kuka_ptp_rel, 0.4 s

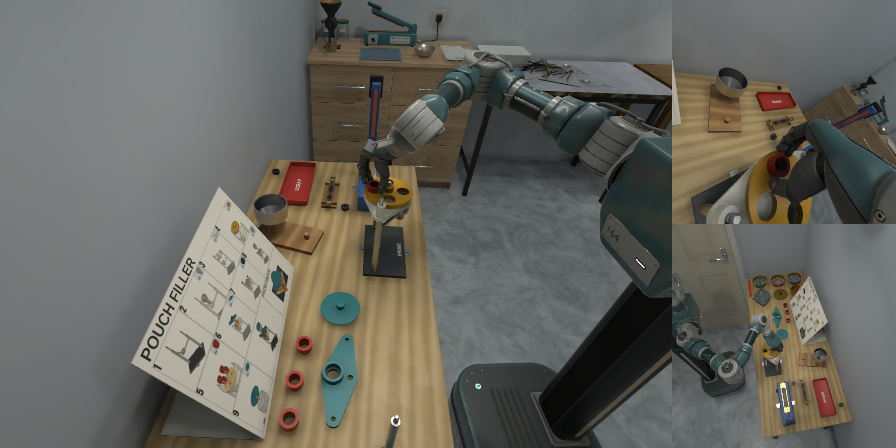R joints 105 56 -101 112 -116 105 -70, 522 -275 231, -2 -3 -100, 51 -86 1, 37, tips 15 21 125, 24 73 125, 7 73 125, -10 40 65, -22 40 58. Torso joints 631. Base. Camera 639 461 734, -3 -76 -65, -100 3 0

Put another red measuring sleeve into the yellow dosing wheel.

PTP_REL {A1 5.26, A2 -3.71, A3 0.45, A4 -3.12, A5 4.65, A6 2.38, A7 -1.97}
GRIP(37.3)
SET_little({little_x 0.3, little_y -0.1, little_z 1.1})
